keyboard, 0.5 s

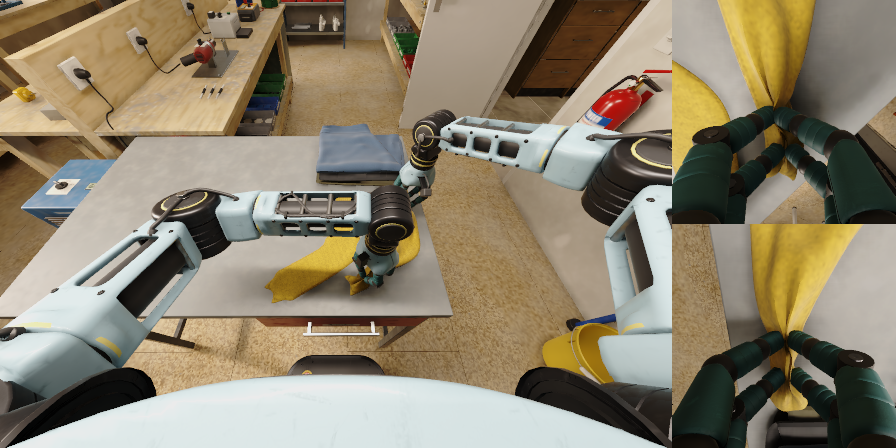R 208 496 434, 0 100 0, -100 0 0, 0, tips 18 -6 132, 19 9 132, -19 11 132, -19 -6 132. L 83 495 210, 0 100 0, 58 0 -82, 0, tips 19 -1 130, 19 -12 133, -19 -7 133, -19 9 132. Base. Head 0 55. Camera 665, 0 82 57, 100 0 0

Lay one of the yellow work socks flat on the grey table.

R> a15 r26 L> a15 r26
